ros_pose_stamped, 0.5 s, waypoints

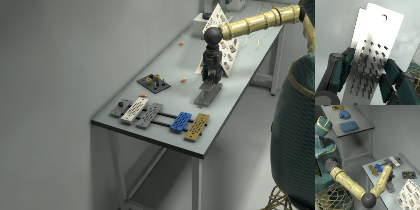R 603 -409 112, 0 0 -100, -100 0 0, 56. Base. Camera 13 1145 1140, 41 -70 -58, -88 -47 -5
pose: {position: {x: 0.6030, y: -0.4095, z: 0.1119}, orientation: {x: 0.707, y: -0.708, z: 0.003, w: 0.001}}
gripper: {position: 0.0557}
base: {forward: 0.0000, left: 0.0000, turn_left: 0.000}

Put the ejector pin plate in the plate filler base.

pose: {position: {x: 0.6113, y: -0.4097, z: 0.1119}, orientation: {x: 0.707, y: -0.708, z: 0.003, w: 0.001}}
gripper: {position: 0.0475}
